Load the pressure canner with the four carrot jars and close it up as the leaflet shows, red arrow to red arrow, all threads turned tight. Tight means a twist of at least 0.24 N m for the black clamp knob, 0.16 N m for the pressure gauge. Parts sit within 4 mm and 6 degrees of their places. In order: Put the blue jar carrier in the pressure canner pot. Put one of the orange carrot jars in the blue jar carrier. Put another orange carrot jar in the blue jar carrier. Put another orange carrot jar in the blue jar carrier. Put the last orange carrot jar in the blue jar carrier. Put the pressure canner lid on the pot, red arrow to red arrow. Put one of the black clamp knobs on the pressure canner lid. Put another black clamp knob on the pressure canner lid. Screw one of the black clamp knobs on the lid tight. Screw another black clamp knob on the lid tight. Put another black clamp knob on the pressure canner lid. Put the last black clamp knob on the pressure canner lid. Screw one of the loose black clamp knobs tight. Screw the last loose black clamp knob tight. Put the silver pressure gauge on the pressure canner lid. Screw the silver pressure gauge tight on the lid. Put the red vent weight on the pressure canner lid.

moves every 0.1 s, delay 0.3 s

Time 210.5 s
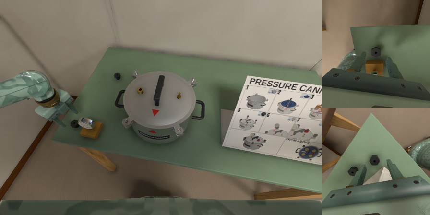C556 R678641279500600500428499430059e638542237 L404641329500600500544500590059e374562267 E500556

hold
hold
R499500500
hold
R499500500
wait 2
R501508502500500499500 L501509499
R502517504500500499494 L501518499500500500494
R502522504e495512520 L501523499
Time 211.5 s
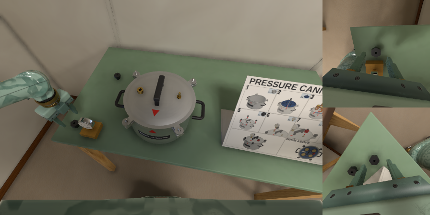C556 R678641279500600500428499430059e638542237 L404641329500600500544500590059e374562267 E500556

R502523503501500500489 L501523499500500500494
R500522500 L500520499
R500516500 L500515499
R500508499 L500508500
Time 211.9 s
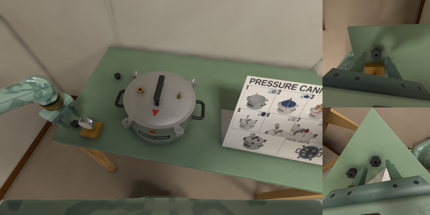C556 R678647280500600500428500430053e638545243 L404647329500600500544500590053e376565268 E500556

hold
hold
R500500500500500500460 L499499499500500500460
R500500500500500500460 L499499500500500500460
